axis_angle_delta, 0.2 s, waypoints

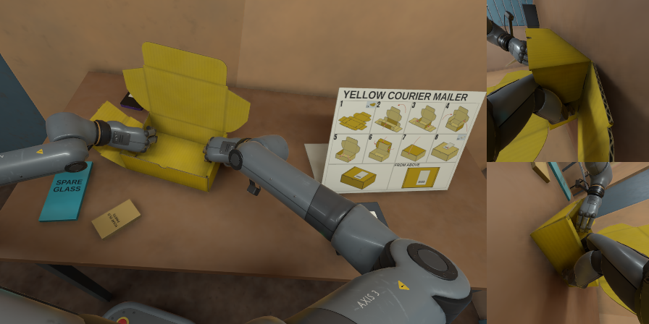R 577 -88 31, 44 13 -89, -8 99 11, 3, tips 16 39 121, 25 59 123, 6 59 123, -14 60 121. L 585 146 27, 80 7 -60, -2 100 8, 0, tips 17 -39 123, 24 -53 125, 6 -51 123, -13 -50 120. Base. Camera 128 -215 654, 60 8 -80, 27 -96 11

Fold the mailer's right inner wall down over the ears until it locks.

right position: 0.1 0.1 -0.3; rotation: -0.45 -0.84 -0.31 4.8; gripper: 0.0; thumb: 0.3 1.9 -0.8; index: -0.1 -1.1 -0.4; middle: 0.0 -0.9 -0.4; ring: 0.0 -0.4 -0.2
left position: 0.1 0.2 -0.8; rotation: 0.10 -0.99 -0.10 1.6; thumb: 0.5 -3.2 -1.7; index: -0.2 2.1 -1.1; middle: 0.0 0.6 -0.3; ring: 0.0 0.2 -0.1
base: 0.0 0.0 0.0
